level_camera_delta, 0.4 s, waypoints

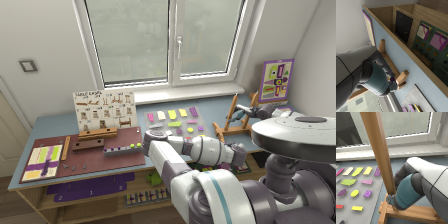R 446 955 1013, -64 77 -4, -8 -1 100, 14, tips 21 40 152, 28 73 154, 5 75 154. L 403 1018 833, -39 47 79, -92 -23 -31, 1, tips 22 -44 153, 24 -74 154, 9 -56 79. Base. Camera 1112, 1 67 75, 100 -2 0

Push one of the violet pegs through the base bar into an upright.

R500504500500500500487t505531488i501478490m501488495 L550550550513522522499t501489497i502512496m500501501 B500501500
